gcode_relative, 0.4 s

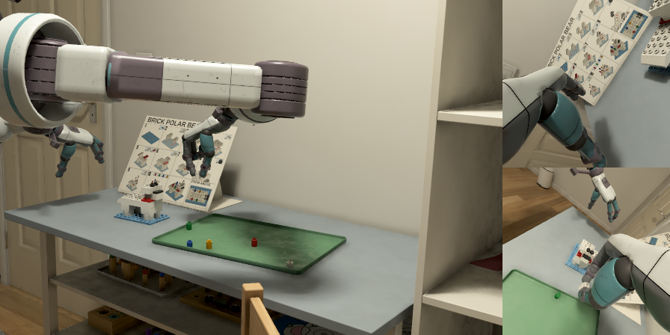R 615 -301 180, 0 2 -100, 19 98 2, 1, tips 21 43 153, 24 73 154, 9 55 79. L 680 148 142, 40 27 -88, -84 48 -24, 119, tips 22 14 152, 30 -130 154, 6 -130 154. Camera -1048 -1081 567, 92 34 -20, 35 -94 3

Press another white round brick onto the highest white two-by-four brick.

T1 G91 G1 X31.6 Y90.5 Z-4.1 A0.2 B-0.1 C11.2 S0.0
T2 G91 G1 X0.0 Y-0.1 Z0.0
